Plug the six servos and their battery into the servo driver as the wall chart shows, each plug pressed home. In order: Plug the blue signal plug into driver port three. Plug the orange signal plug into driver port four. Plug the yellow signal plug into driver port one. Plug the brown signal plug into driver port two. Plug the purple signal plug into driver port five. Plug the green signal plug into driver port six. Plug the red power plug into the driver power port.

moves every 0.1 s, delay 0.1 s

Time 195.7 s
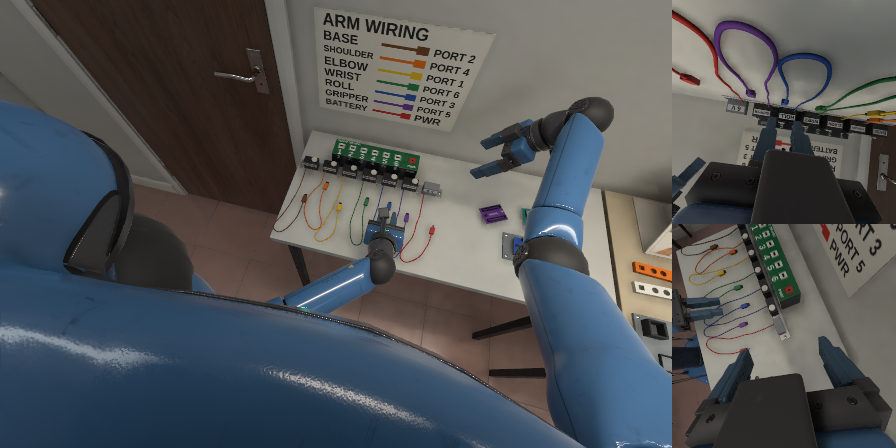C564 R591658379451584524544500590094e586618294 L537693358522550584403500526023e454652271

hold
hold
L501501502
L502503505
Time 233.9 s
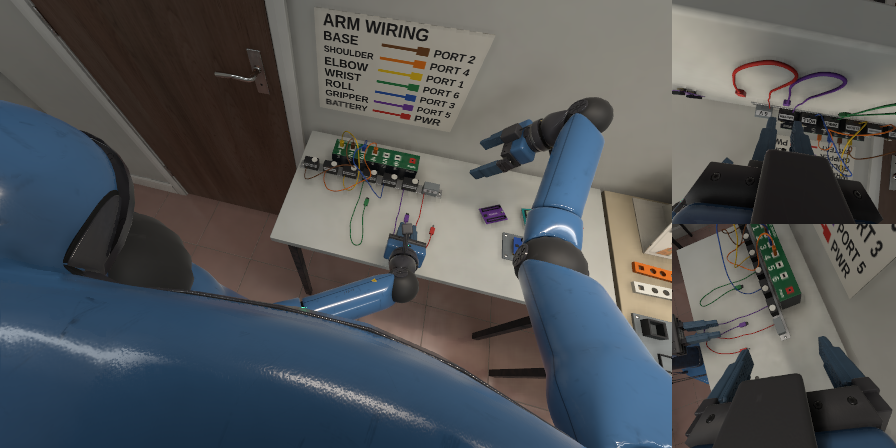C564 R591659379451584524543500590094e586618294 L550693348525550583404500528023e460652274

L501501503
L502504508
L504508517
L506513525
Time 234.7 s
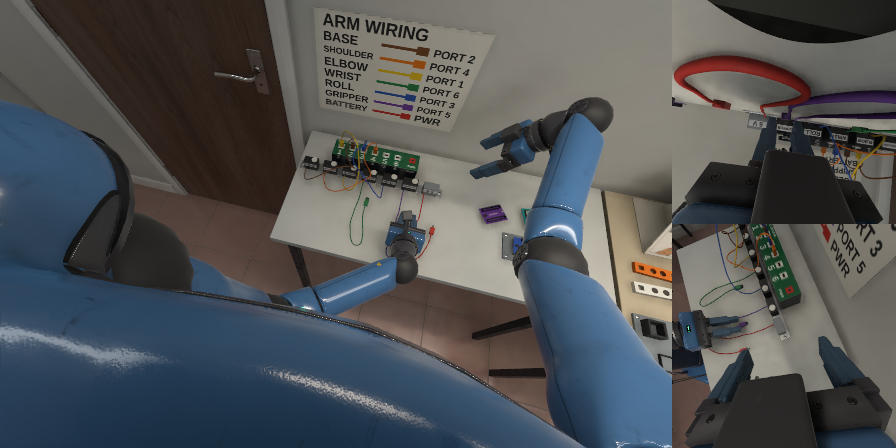C564 R591659379451584524543500590094e585618294 L553701361525550583404500528023e468651278

L500502500
hold
hold
hold
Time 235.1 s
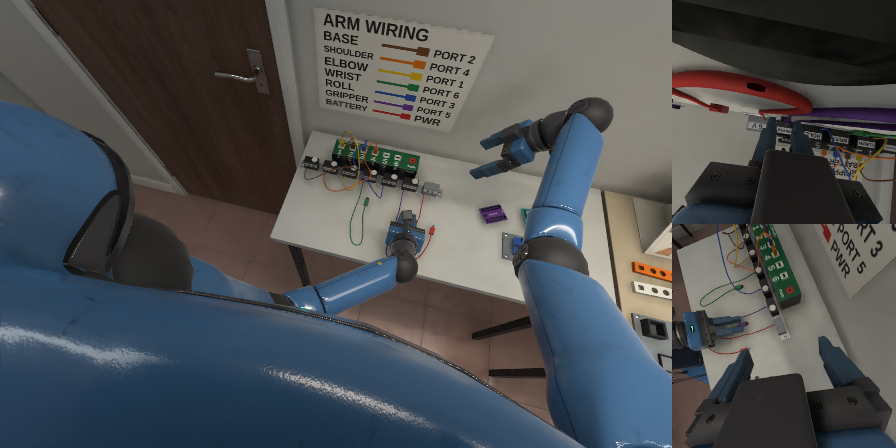C564 R591659379451584524543500590094e585618294 L553702361525550583404500528023e469651278

hold
L500500500500500500477
hold
hold
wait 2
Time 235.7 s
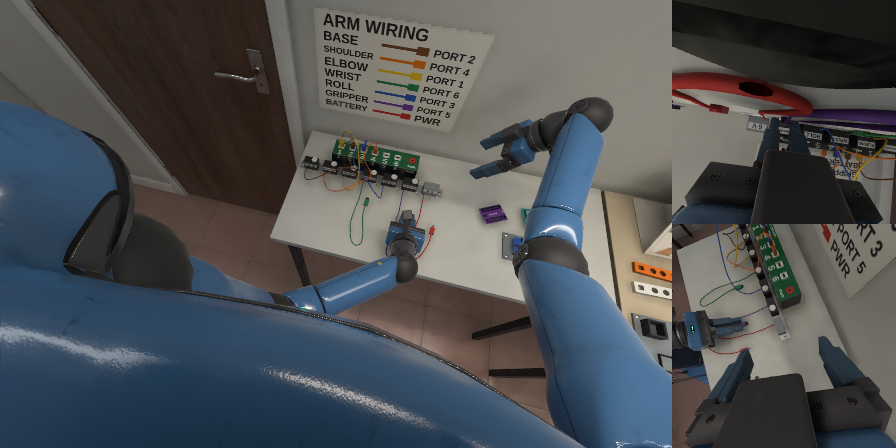C564 R591659379451584524543500590094e586618294 L553702361525550583404500528012e469651279

hold
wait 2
L500495500499498498500
L499488500496495494500
L497477501490488482500
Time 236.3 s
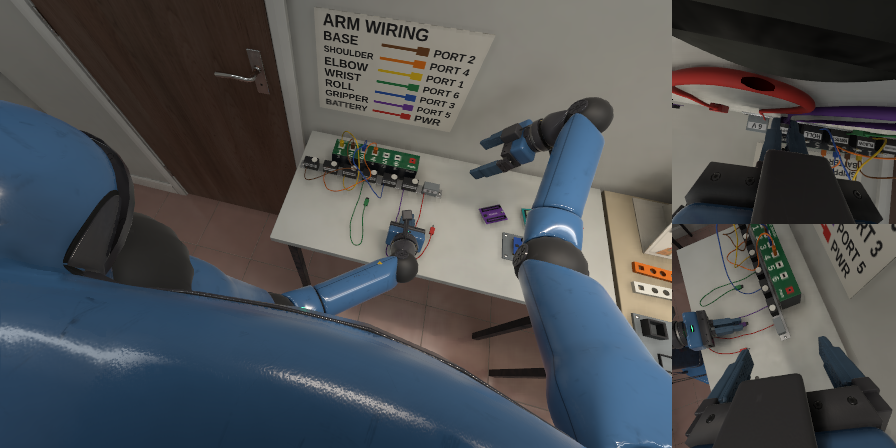C564 R591659379451584524543500590094e585618294 L553700361524550583404503526012e469651278

L493468503485479470500
L487462511482472464500
L481461521480469462500
L477466533480467462500
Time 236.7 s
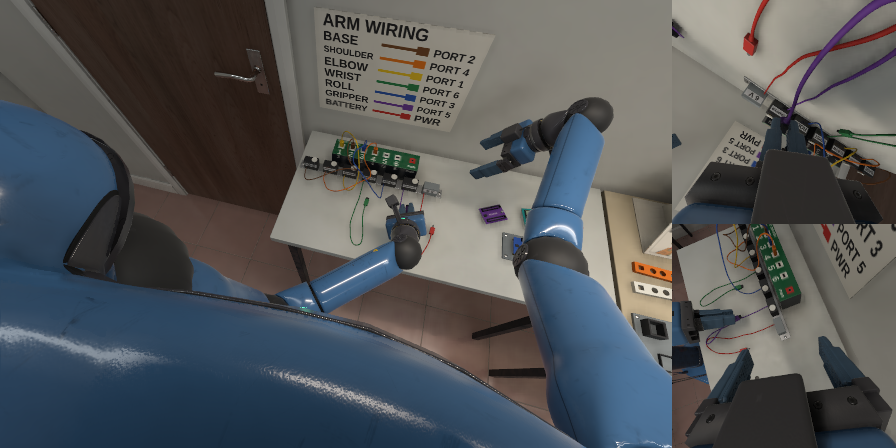C564 R591658379451584524543500590094e586618294 L547684366522561576419555480012e466652279

L475473543481466464500
L477484550481464465500
L481494552481463465500
L490498550482461466500
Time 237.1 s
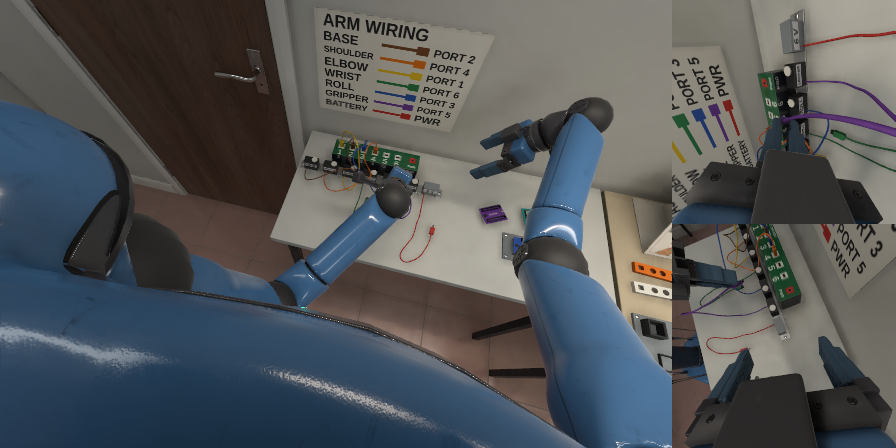C564 R591658379451584524543500590094e586618294 L538676384519570569472571436012e472649290

L498499546482460468500
L503501538483459469500
L505503528483458470500
L504506517483457472500
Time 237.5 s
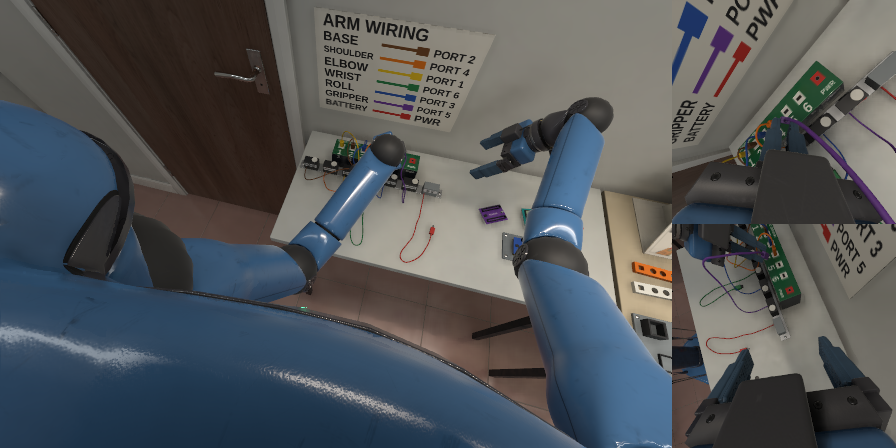C564 R591659379451584524544500590094e585618294 L538677404516580558557541429012e481642306

L502510508484457473500
L500513502487462478500
L500512500490470484500
L500508500494483491500
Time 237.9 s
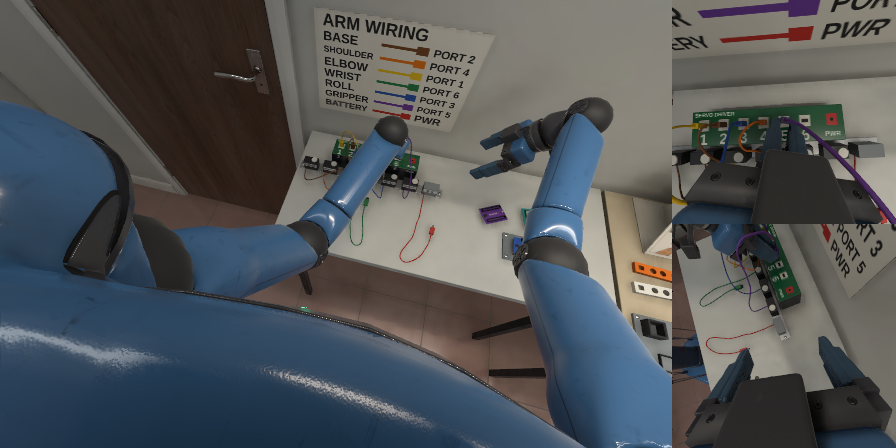C564 R591659379451584524543500590094e586618294 L539682406513586549595503470012e485638313

L500505499498494497500
hold
hold
hold
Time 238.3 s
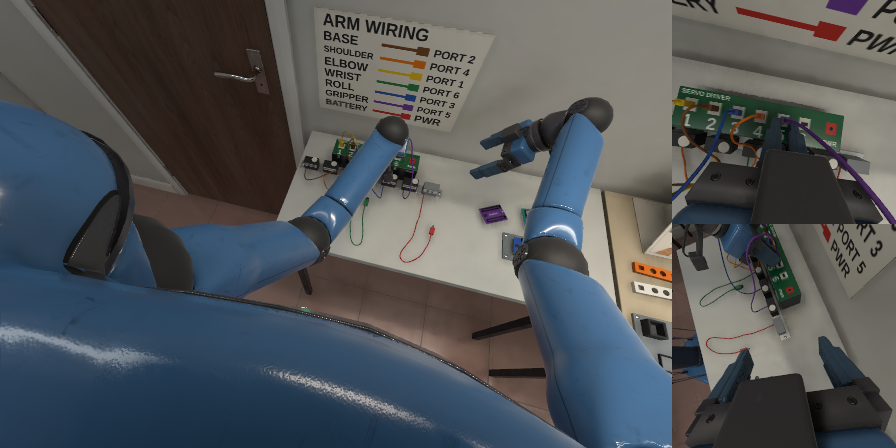C564 R591659379451584524543500590094e585618294 L539684406512587548597500475012e485637313

hold
L499500500
L499501500
L500503500
L500504500
L500505500
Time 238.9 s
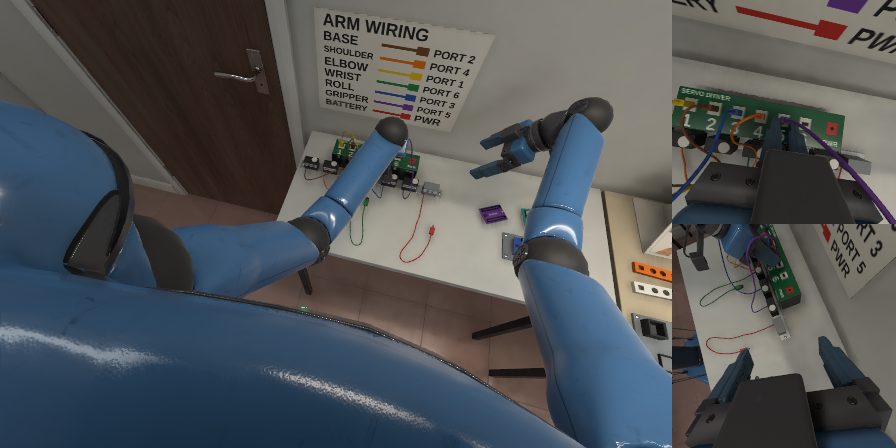C564 R591659379451584524543500590094e585618294 L538685406512587548597500475012e485637313

L499506499
L500505500
L500506500
L500508500
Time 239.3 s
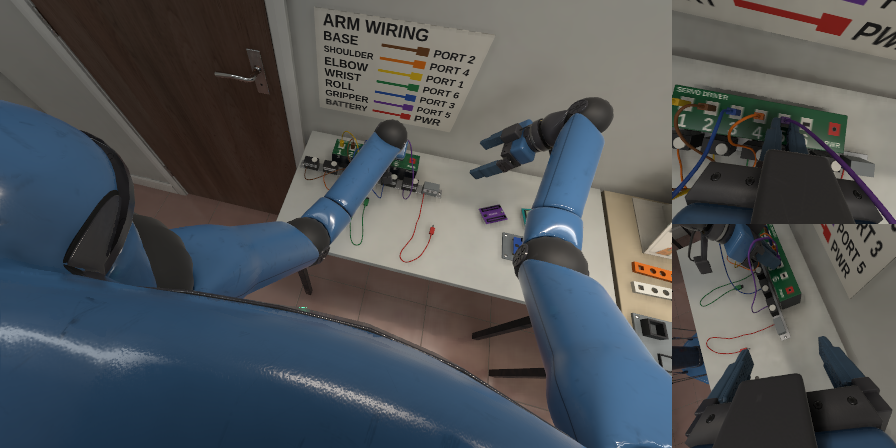C563 R591658379451584524543500590094e586618294 L538686406512586549597500475012e485637313

L499509500
L499509500
L500508500
hold
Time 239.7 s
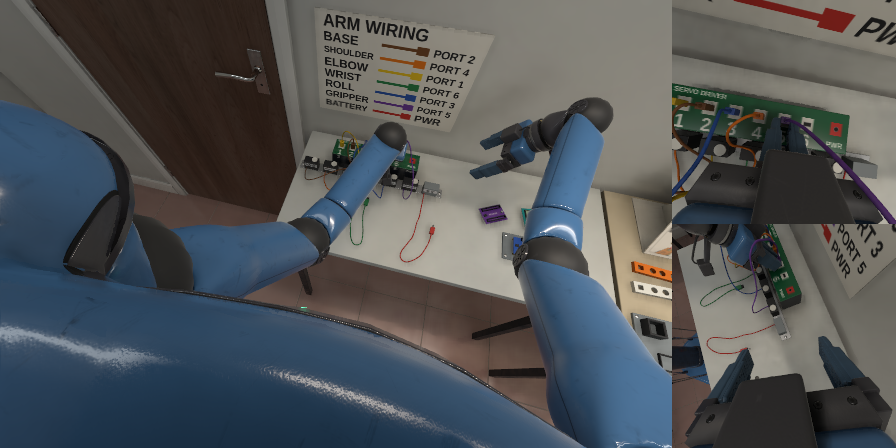C563 R591658380451584524543500590094e586618294 L538687407513586549597500475012e485638313

hold
L499503500
L499501500499500500515
L500500500499500500511
